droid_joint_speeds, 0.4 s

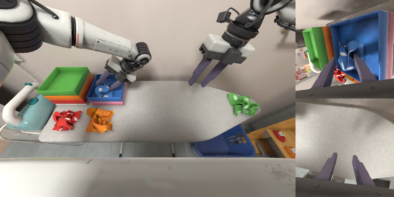R joints 101 54 -86 108 -74 92 -124, 429 -206 1050, 0 17 -99, 0 -99 -17, 45. L joints 106 4 -127 80 -84 106 -112, 481 220 974, -2 76 -64, 2 -64 -76, 52. Torso joints 387. Base. Head 0 55. Camera 142 0 1345, 57 0 -82, 0 -100 0

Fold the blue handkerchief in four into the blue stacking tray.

[0.00, 0.00, 0.00, 0.00, 0.00, 0.00, 0.00, 0.65, 0.05, 0.05, 0.01, 0.06, 0.00, 0.01, -0.01, 0.56, 0.000, 0.000, 0.000, 0.000, 0.00, 0.00]
